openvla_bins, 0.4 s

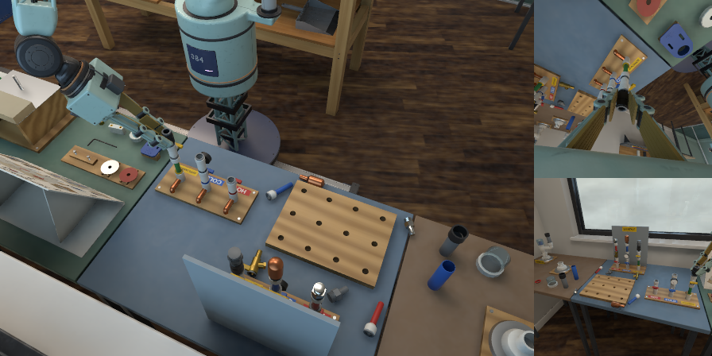R -278 -110 1059, 59 44 68, -9 -80 60, 27. Base. Camera 977, -2 -60 -80

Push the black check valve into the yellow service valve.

131 135 137 128 125 130 0 128 128 128
